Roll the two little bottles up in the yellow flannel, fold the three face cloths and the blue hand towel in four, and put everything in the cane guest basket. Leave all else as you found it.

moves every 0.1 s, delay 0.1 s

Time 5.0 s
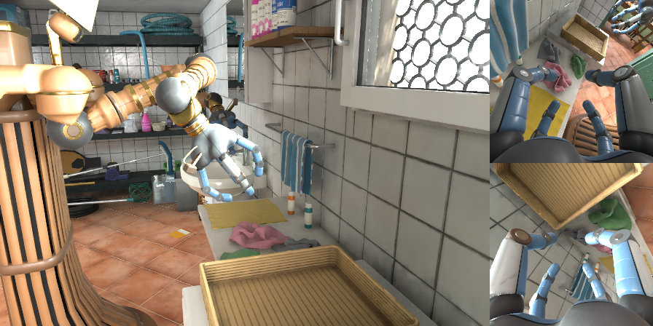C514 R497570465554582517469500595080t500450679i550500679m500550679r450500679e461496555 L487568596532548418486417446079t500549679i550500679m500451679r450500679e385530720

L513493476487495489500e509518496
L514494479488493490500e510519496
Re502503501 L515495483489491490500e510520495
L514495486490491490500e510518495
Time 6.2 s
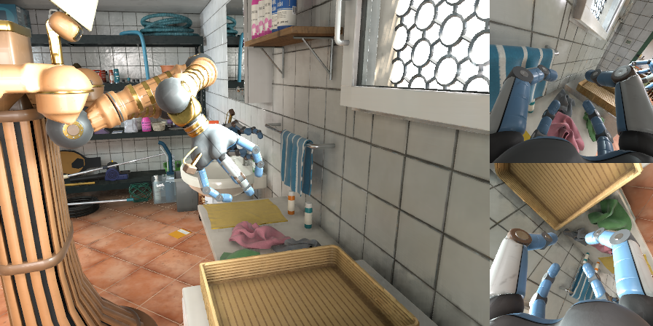C514 R497570465554582517469500595080t500450679i550500679m500550679r450500679e461497555 L507568583577502436473410465079t500549679i550500679m500451679r450500679e396547713

L503517509502485500500e509511492
L501520511503485501500e509512491
L500521512504485502500e508510493
L498522512505486502500e508509493
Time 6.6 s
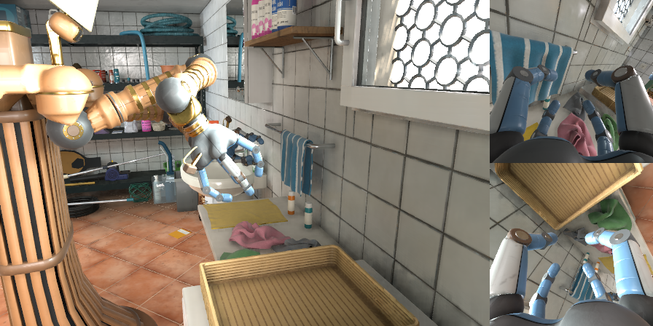C514 R497570465554582517469500595080t500450679i550500679m500550679r450500679e461497555 L509576589589505454483411457079t500549679i550500679m500451679r450500679e399552711

L495523512506487503500e508509492
L493523513507488504500e507507493
L492523513507488504500e507507494
L490522512507489504500e507508493
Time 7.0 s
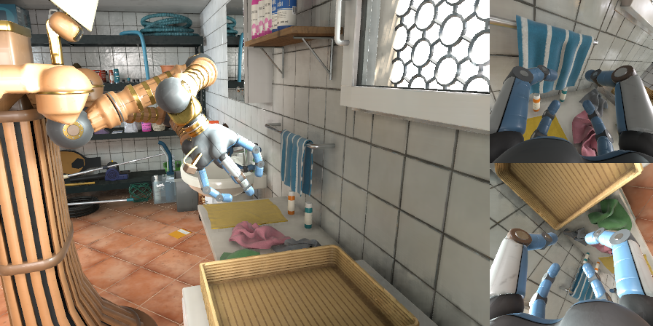C514 R497570465554582517469500595080t500450679i550500679m500550679r450500679e461497555 L507587595595513472496416447079t500549679i550500679m500451679r450500679e401555708

L489521512507490505500e506507494
L489519512507491505500e505507494
L489517511507492505500e505506494
L489516510507493505500e505505494
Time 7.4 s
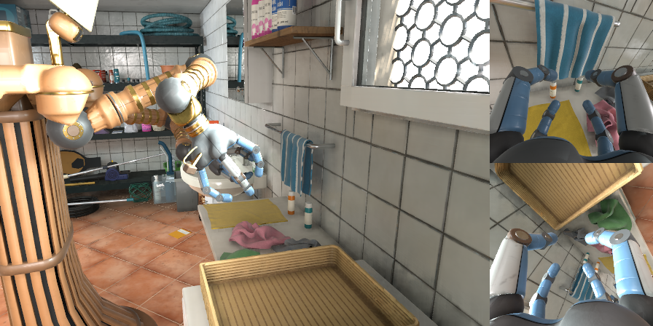C514 R497570465554582517469500595080t500450679i550500679m500550679r450500679e461497555 L503597601597521488509422438079t500549679i550500679m500451679r450500679e403558706

L489514509507494504500e505504494
L490512507506495504500e504505495
L491510506504495503500
L492508506504496503500
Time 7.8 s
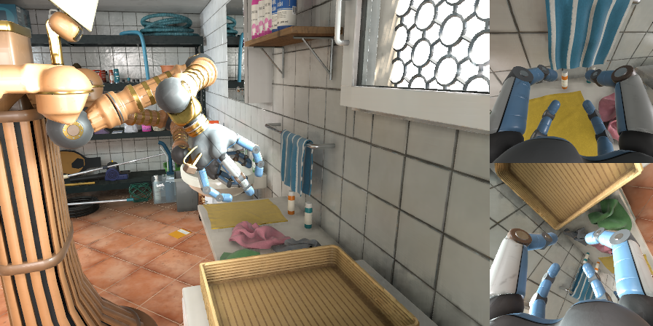C514 R497570465554582517469500595080t500450679i550500679m500550679r450500679e461497555 L499603606596528498519429432079t500549679i550500679m500451679r450500679e404561704

L493506505503497502500
L495504503502498501500
L497502501502499501500
hold
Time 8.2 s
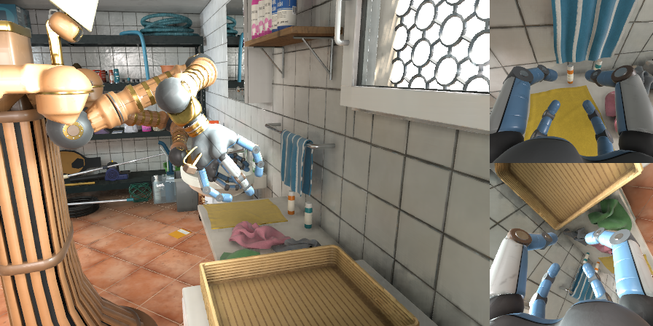C514 R497570465554582517469500595080t500450679i550500679m500550679r450500679e461497555 L497606608595530503524432430079t500549679i550500679m500451679r450500679e405560704

hold
L499499500
R499500499
R499502496498500502500
R499506490495500504500e502507502
